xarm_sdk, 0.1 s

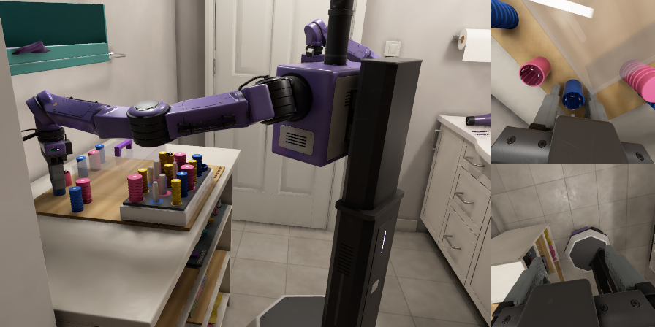R 352 -372 1062, 0 0 -100, -83 -55 0, 94. L 542 592 848, 0 0 -100, -98 21 0, 41. Camera -467 946 1266, 62 -70 -34, -74 -67 4
right.set_servo_cartesian([352.5, -371.8, 1062.5, -180.0, 0.0, -56.6])
right.set_gripper_position(850)
left.set_servo_cartesian([542.4, 591.6, 848.2, -180.0, -0.1, -102.0])
left.set_gripper_position(367)

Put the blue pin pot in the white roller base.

right.set_servo_cartesian([352.5, -372.0, 1062.4, -180.0, 0.0, -56.6])
left.set_servo_cartesian([542.6, 591.8, 844.6, -179.9, -0.1, -101.9])
